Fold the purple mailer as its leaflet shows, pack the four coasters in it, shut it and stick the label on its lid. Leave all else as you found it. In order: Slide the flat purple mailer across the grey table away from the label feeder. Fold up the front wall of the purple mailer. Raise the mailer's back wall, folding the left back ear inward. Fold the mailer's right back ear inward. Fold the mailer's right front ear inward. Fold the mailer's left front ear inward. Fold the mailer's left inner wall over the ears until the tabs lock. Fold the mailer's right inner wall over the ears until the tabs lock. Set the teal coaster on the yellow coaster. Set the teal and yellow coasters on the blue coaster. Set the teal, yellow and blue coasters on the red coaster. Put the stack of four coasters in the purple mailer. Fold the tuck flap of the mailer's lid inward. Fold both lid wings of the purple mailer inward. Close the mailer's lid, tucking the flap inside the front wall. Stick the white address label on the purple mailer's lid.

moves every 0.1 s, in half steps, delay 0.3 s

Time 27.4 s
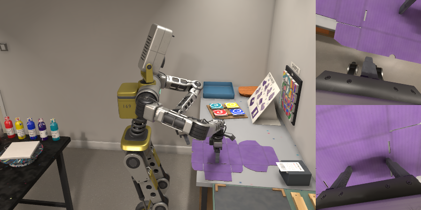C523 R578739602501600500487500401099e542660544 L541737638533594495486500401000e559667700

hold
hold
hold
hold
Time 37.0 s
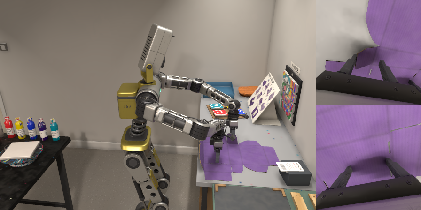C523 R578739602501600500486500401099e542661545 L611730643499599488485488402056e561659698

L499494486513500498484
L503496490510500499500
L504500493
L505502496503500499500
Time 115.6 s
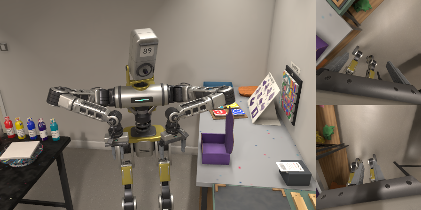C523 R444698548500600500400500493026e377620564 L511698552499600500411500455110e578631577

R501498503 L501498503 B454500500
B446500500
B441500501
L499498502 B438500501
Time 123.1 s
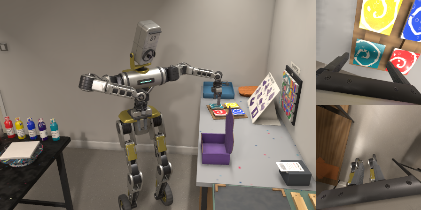C523 R471698619500600500409500459026e403620610 L613724774500600500504500400110e544660793

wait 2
L500524500
L500548500e507506497
L500546500e508498498
L499530502e507490500
L499514502e504488500
L500506500500500500470e504488500
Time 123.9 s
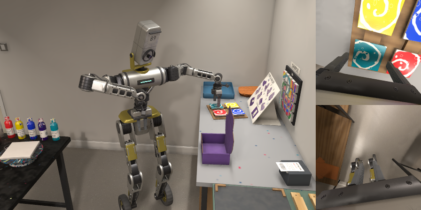C523 R471698619500600500409500459026e403620610 L613731774500600500504500400110e545660793

hold
hold
hold
hold
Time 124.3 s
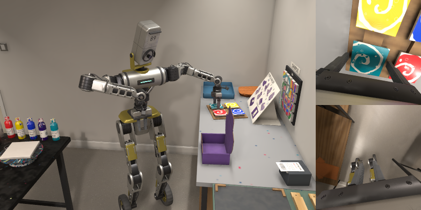C523 R471698619500600500409500459026e403620610 L613734774500600500504500400094e546658793

L500490500
L504478500
L530478501
L560484501
L592492501
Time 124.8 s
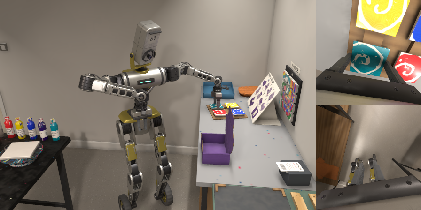C523 R471698619500600500409500459026e403620610 L613732774500600500504500400094e546657793

L612496504
L606500502
L581506501501502498500
L553510501
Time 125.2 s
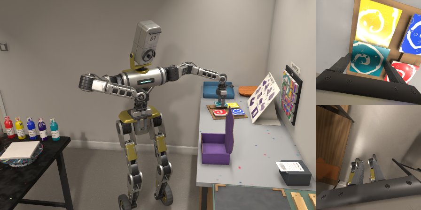C523 R471698619500600500409500459026e403620610 L628730774499600499504499400094e562657785

L524512503
L506512501501500498516
hold
L498502499500500500500
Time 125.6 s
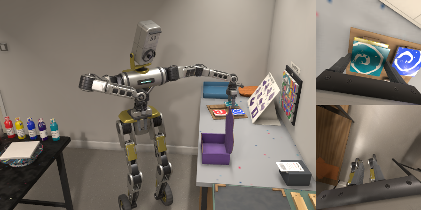C523 R471698619500600500409500459026e403620610 L644731775500600500503500400094e574658775

hold
L499502502
L499506502
L500508500
L501506498
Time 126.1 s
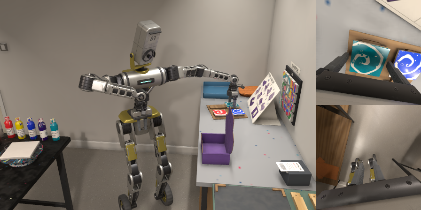C523 R471698619500600500409500459026e403620610 L644732775500600500503500400110e574659775

L501504498500500500470
L500502500
hold
hold
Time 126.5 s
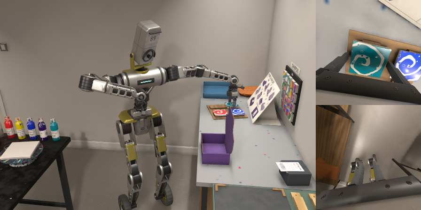C523 R471698619500600500409500459026e403620610 L644734775500600500504500400110e574659774

L500494500
L500484500
L501476487
L502478457500498500500
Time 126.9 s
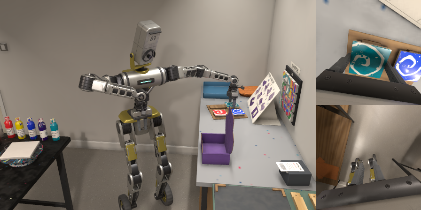C523 R471698619500600500409500459026e403620610 L644734775500600500504500400094e574659774

L506484420500496500500
L510492378500494500500
L509500371500494500500e533496464
L507506402499494502500e528500465
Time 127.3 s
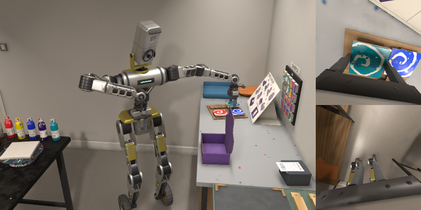C523 R471698619500600500409500459026e403620610 L645730765500600500505500400094e575657774

L504508446
L501510479
L500510496498500499516
L500506500
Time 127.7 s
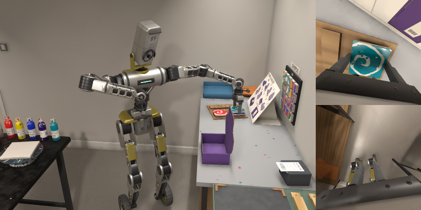C523 R471698619500600500409500459026e403620610 L646731744499600500509500400094e581656767

hold
hold
L499502502
L500506500
L500508500
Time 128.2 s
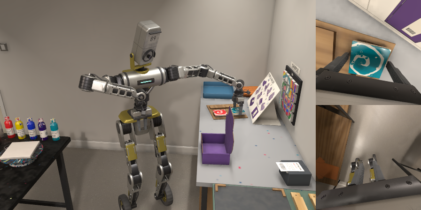C523 R471698619500600500409500459026e403620610 L646732743500600499509499400110e581656767

L502506501
L502504501500500500470
hold
hold
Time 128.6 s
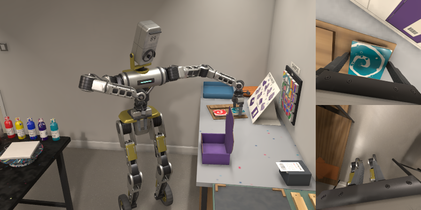C523 R471698619500600500409500459026e403620610 L646734744500600499509499400110e581656766

hold
L498496499
L498484499
L487476499
L457478498500502500500
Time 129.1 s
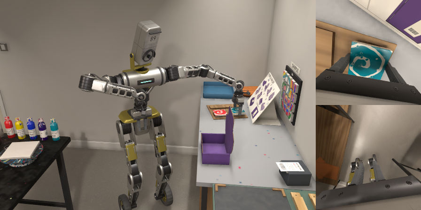C523 R471698619500600500409500459026e403620610 L646734744500600499509499400095e581656766

L419484499500504500500
L385490497500506500500e424514573
L374496497500506500500
L397502497500504500500
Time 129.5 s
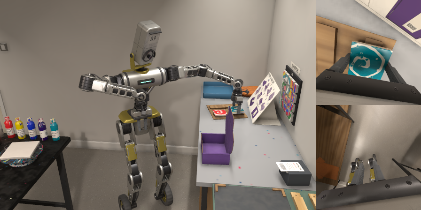C523 R471698619500600500409500459026e403620610 L640730743500600500508500400095e574657775

L432508497
L467512497499502502500
L489514498499502502515
L498508499
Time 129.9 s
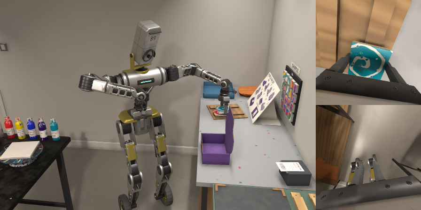C523 R471698619500600500409500459026e403620610 L616730743501600500505500400095e560658786

hold
L500502500
hold
L500506500
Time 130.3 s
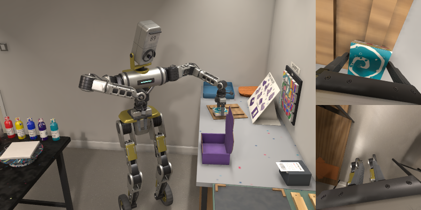C523 R471698619500600500409500459026e403620610 L614732742500600500504500400110e560658786

L500508500
L500508500
hold
L500502500
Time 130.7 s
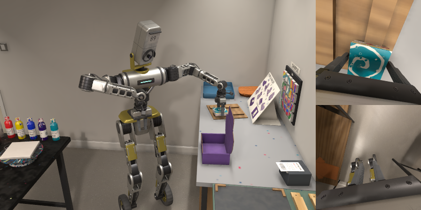C523 R471698619500600500409500459026e403620610 L614733742500600500504500400110e560658786

hold
hold
L501500498500500500470
hold
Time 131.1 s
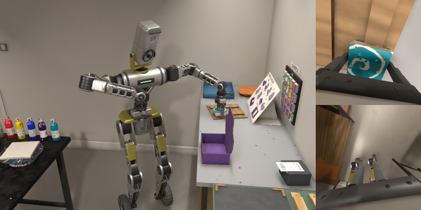C523 R471698619500600500409500459026e403620610 L614734742500600500504500400110e560658786

L500500500
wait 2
L500492500
L500480500e493504503
L499444495e492496505
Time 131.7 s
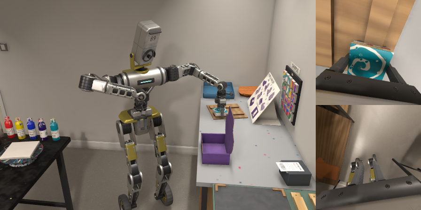C523 R471698619500600500409500459026e403620610 L614734742500600500504500400095e560658786

L495404488e490486508
L492400479
L488432465500502500500
L483462443500504500500
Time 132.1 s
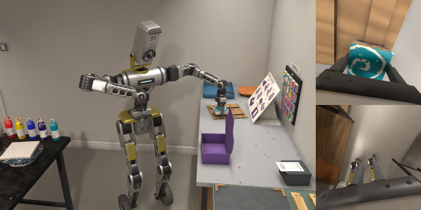C523 R471698619500600500409500459026e403620610 L614726742500600500504500400095e558657787

L475478420500506500500
L466486401500506500500e548500466
L463488387500506500500e561498452
L461490386500506500500e566488444
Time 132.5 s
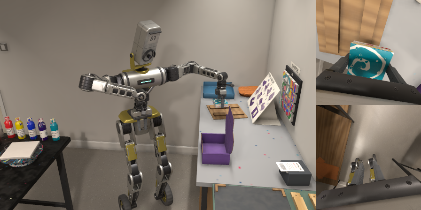C523 R471698619500600500409500459026e403620610 L610713732500600500502500400095e563654785

L458494391499506502500e565486434
L455496396499506502500e561490429
L456496402498506499500
L455498408500506500500
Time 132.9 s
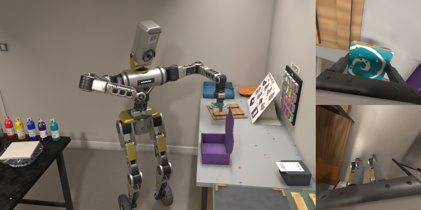C523 R471698619500600500409500459026e403620610 L602711708500600501497501400095e577653773

L452496409499506502500
L448496408497506501500
L447496410498506499500
L451496422500506500500
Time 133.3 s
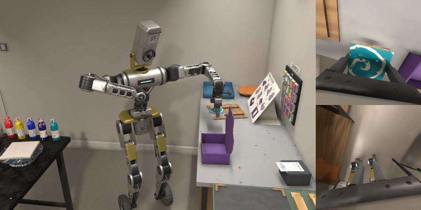C523 R471698619500600500409500459026e403620610 L592711686500600501493501400095e589648755

L461498440
L476496462
L490496482
hold
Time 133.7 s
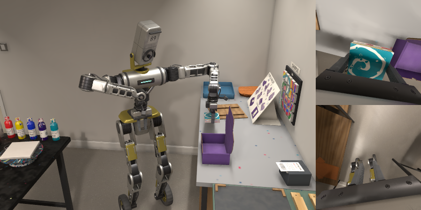C523 R471698619500600500409500459026e403620610 L581711668500600500488500401095e595645736

L498498499500502500500
hold
hold
hold
